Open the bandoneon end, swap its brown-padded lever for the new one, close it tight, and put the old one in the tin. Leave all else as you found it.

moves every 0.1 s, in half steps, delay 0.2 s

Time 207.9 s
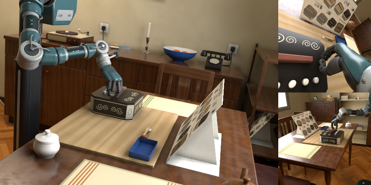C516 R480609608501600501570500428023t514526625i524564626m506563626r490541566l479539559e390569579

Ri500498499m500494499
R498500504498494501500t500506499i499496499m500498499
R498500504498466501500t501513497i498492497m500496497r500500498l500501499
R498500504500436503500t502519495i498489496m500493496r500500497l501500497
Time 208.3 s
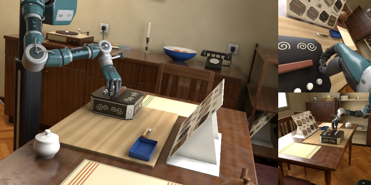C516 R480609608501600500559500419020t515524625i524560626m506559626r490541566l479539559e394572583

R498500504500408503500t501514496i498490497m500494497l501501497
R500500506500390503500t501515496i498489496m500493497r500500497e457426421
R500498506500390500500t501517496i498488496r500500497l501501498
R498500504503396500500t501518495i498487495m499492496l500500498
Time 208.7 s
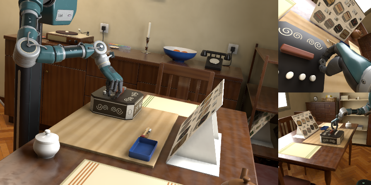C516 R480610608500600499592500460017t515527624i524560626m506559625r490541563l479539556e388566575

R498500504501404502500r500500497l500500498e504426452
R498500504501414502500l500500498e522428461
R498500504503420500500i497488496m500492497r500501497l500501498e537426469
R498500501503424500500e543434479
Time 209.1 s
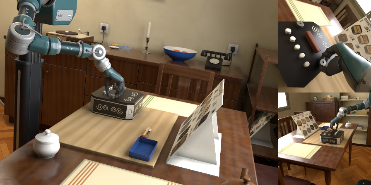C516 R480609609500600499595501532016t515527624i525559626m506558625r490540560l479540554e385550562

R498498501500426500500
R498498501500426500500r500501498l500501498
R498500501500422500500
R498500501498408501500
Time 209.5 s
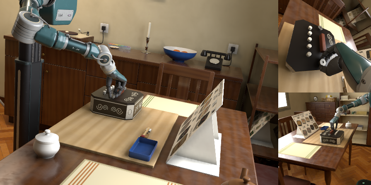C516 R480609609500600499563500578017t515527624i524560626m506558625r490541558l478541552e393538558

R498500501500392503500
R498500501500382503500
R498500501500380503500e603494554
R498498501498378501500
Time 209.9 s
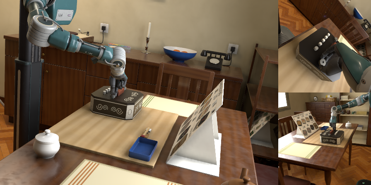C516 R480609609500600500497500600017t515528624i524560626m506558625r490542556l478542551e406540563

R500498500498378501500e592476559
R500498500498378501500
R500498500498382501500t501514497i498490497m500494498r500501500e567474551
R500498500498396501500t500504499i499496499m500498499
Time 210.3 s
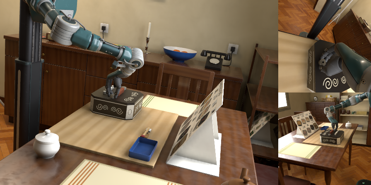C516 R479609609501600500421500561017t515528624i524560626m506558625r490542556l478542551e425538574

R501498502498416501500t500499500i500501500m500501500r500499500
R501498502497450500500t500498500r500499500
Rt500498500i500501500m500501500
Rt500497500i500501500m500502500
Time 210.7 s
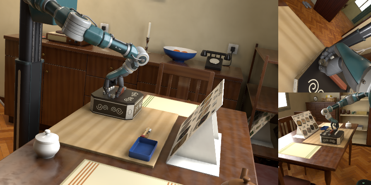C516 R479609609500600501400500496019t516527624i524562627m506560625r490542556l478542551e435534582

R501498502498504501500t500495500i499506499m500507500r500500501l500499501
R500498503500532500500t500496500i499509498m500510499r500498503l500499503
R500498503500564500500t500499500i499507499m500510499r500499506
R498498501500592500500t500502500i500502500m500504500r500499504l501499506e470514473
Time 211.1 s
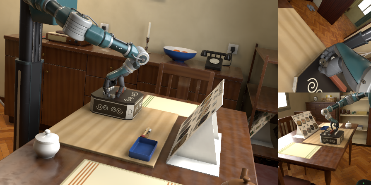C516 R479609609500600500400500497028t515523624i524566626m506565626r490542557l478541551e436533583

R500496503499610498500m500499500r500500503l500500504
R500494503499620498500i500498500r500500502l500500502
R500494503502622499500r500500502l500500502e421510441
R500494503502620499500r500500502
